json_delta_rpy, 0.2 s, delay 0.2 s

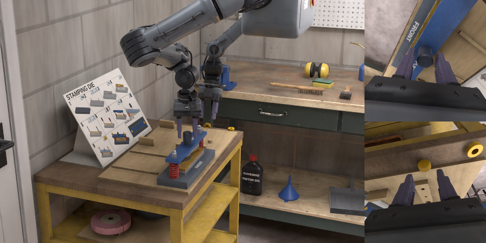R 374 -371 899, -1 37 -93, -100 -3 0, 46. L 287 74 990, 0 0 -100, 92 40 0, 42. Base. Camera -415 1792 1710, 36 -87 -34, -92 -38 -1

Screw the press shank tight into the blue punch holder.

{"left": {"grip": 0.00}}
